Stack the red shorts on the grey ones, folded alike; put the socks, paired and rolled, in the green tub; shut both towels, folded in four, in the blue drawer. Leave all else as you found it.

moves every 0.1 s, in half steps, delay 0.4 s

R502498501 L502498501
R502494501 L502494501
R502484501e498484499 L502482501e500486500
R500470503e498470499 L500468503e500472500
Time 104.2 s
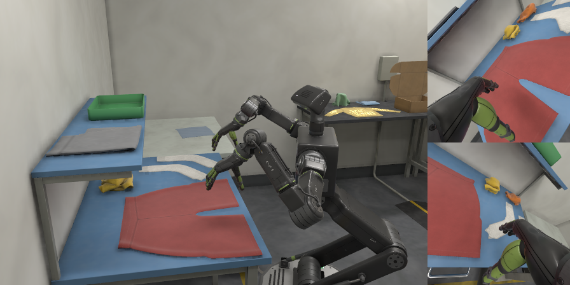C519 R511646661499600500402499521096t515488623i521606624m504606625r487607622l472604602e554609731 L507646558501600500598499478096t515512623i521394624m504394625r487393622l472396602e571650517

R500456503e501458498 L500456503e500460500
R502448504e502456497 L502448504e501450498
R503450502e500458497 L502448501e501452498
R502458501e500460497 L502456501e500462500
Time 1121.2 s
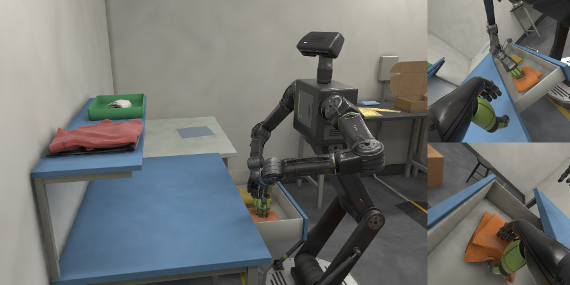C519 R553710629500600497514497401060t515509624i521584625m504584625r487585622l472587609e560648728 L541662564488598515510517402047t515484624i521422625m504422625r487422622l473420609e617602518

R500500507t500495500i500504500m500505500r500504500l500505498
R500498507t500495500i500505500m500505500r500505500l500505498
R500498510t500495500i500505500m500504500r500505500l500506498
hold
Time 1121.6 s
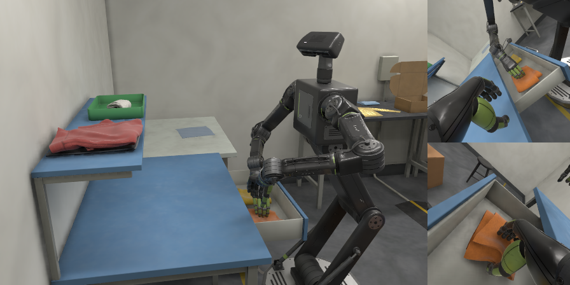C519 R552710630500600497514497401069t515505624i521589625m504589625r487589622l472590609e560648729 L541662564488598515510517402047t515484624i521422625m504422625r487422622l473420609e617602518

R501498506l500502499
hold
hold
hold
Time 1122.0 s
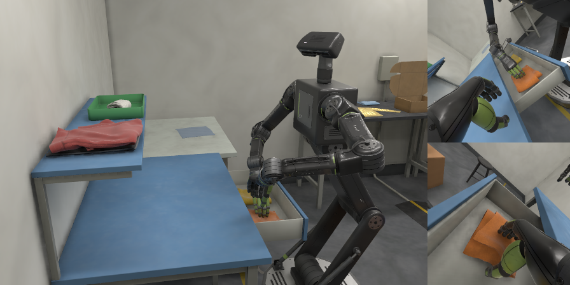C519 R552710632500600497514497401082t515498624i521595625m503596625r487596622l472596607e560648730 L541662564488598515510517402047t515484624i521422625m504422625r487422622l473420609e617602518

R501478506497500500500t500501500i500499500r501499500l499501500
R500456510493500500500r501495500l500498501
R499450514488500499500t501510501i500495501m501497500r500494500l500497501
R499454519485500497500t500504500i500496500m501496500r500497500l500498501e496478536
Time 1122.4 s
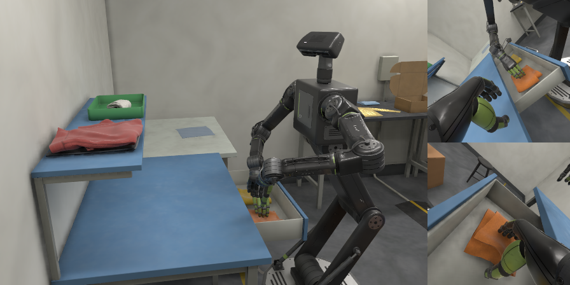C519 R552710632500600497514497401085t515496624i521597625m503596625r487598622l473596607e561647731 L541662564488598515510517402047t515484624i521422625m504422625r487422622l473420609e617602518

R500458527482500497500t501513501i500493501r500497500l500497501e499474546
R500462534480500498500t500501500i500498500m500497500r500499500l500499500
R500464542481500496500t500507500i500498500m500497500
R498468543482500497500t500516499i500492500m500494500
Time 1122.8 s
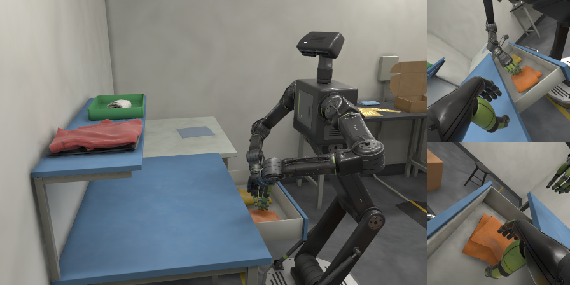C519 R552702634501600490514490401079t515501625i521594626m504595625r488593622l473594607e561645735 L541662564488598515510517402047t515484624i521422625m504422625r487422622l473420609e617602518

R500482527488500499500t500502500i500500499m500499500
R502494511t500492500l500498501
hold
Rt500492499
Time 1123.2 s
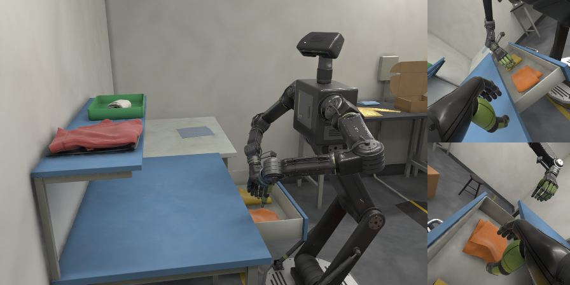C519 R552694642503597476514476404068t515508625i521590626m504591625r488592622l473592608e562639747 L541662564488598515510517402047t515484624i521422625m504422625r487422622l473420609e617603518

Ri500501500l500501500
hold
R504500491503500500500t500503500i500496500m500499500r500496500l500499501
R505500472506500499500t501518500i500488501m500495500
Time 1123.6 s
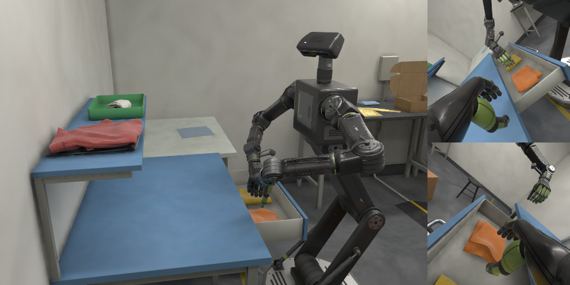C519 R551692644503596473514473405071t515504625i521590625m504590625r488592622l473591608e564636751 L541662564488598515510517402047t515484624i521422625m504422625r487422622l473420609e617603518

R506502460509500501500t500506500i500494500r500495500l500495501
R506504460510500503500t500503500i500497500m500495500r500495500l500496500
R507506463510500503500t499500500i500498500m500495500r500495500l500495500e484516457
R506508465509500501500i500497500m500495500r500495500l500495500
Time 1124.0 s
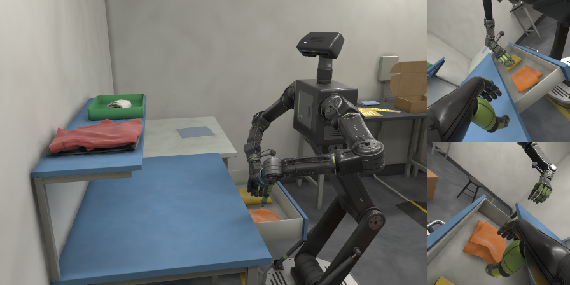C519 R552692643503596474514474405072t515503624i521590625m504590625r488591622l472592608e563637750 L541662564488598515510517402047t515484624i521422625m504422625r487422622l473420609e617603518

R506508467509500501500t500504500i500495500m500495500r500495500l500495500
R507510470509500501500t500504500i500495500m500495500r500495500l500495500
R505510472510500503500t500504500i500495500m500495500r500495500l500495500
R503512475510500503500t500504500i500495500m500495500r500495500l500495500
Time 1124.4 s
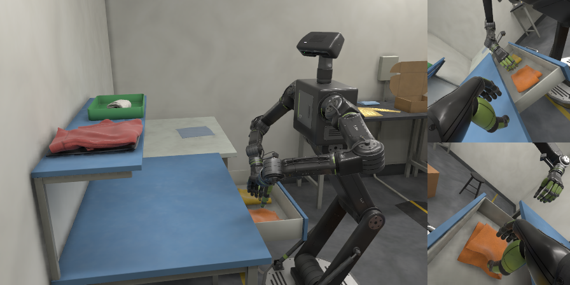C519 R553694633502598482514482403055t515512625i521582626m504583625r488584622l473585609e560642741 L541662563488598515510517402047t515484624i521422625m504422625r487422622l473420609e617602518

R504514478508500503500t500504500i500495500m500495500r500495500l500495500e509522464
R504520481506500502500t500504500i500495500m500495500r500495500l500495500e521530464
R506524482507500500500t500504500i500495500m500495500r500495500l500495500e520526465
R504528484509500501500t500504500i500496500m500495500r500495500l500495500e509518467
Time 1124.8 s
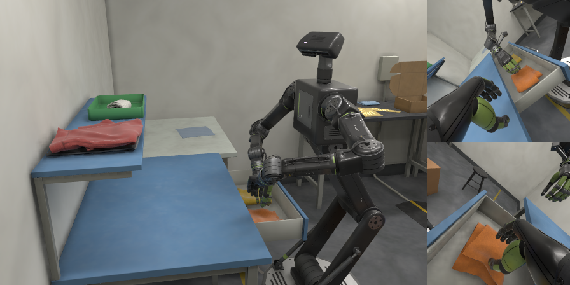C519 R554697627501599490514490402045t515517625i521576626m504577625r488578622l473578609e558645731 L541662564488598515510517402047t515484624i521422625m504422625r487422622l473420609e617602518

R502530487508500503500t500505500i500495500m500495500r500495500l500495500
R503534490506500502500t500505500m500495500r500495500
R501530491504500501500t500505500
R502522497t500507498i500496499m500498499
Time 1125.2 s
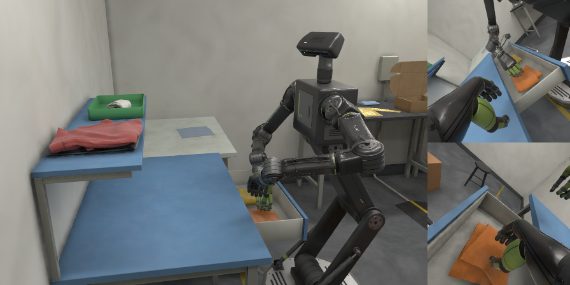C519 R554702622501600496514495401034t515521625i521570626m504571625r488572622l472572609e561651724 L541662564488598515510517402047t515484624i521422625m504422625r487422622l473420609e617602518

R502516501t501516496i500491498m500495499
R500514503497500500500t500501500i500501500m499500500
R502508504t500494502i500506501m499503501r500502500l500502500
R503504507t499490502i500508501
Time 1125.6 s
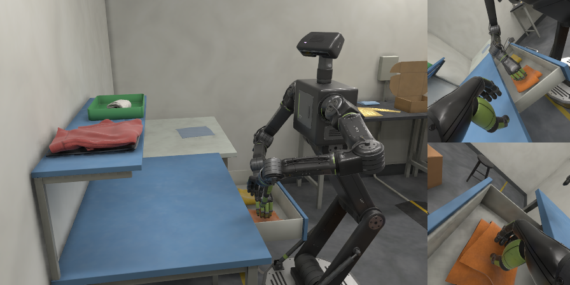C519 R554709620500600500514500401024t515527625i521566625m504566625r488566622l472568609e562653718 L541662563488598515510517402047t515484624i521422625m504422625r487422622l473420609e617603518

R500500507t500491500i500507500m500506500r500505500l500505500
R500500507t500492500r500505500
R499498509t500490500i500506500m501507500r500508499l500505500
R500498510t500491500m500507500
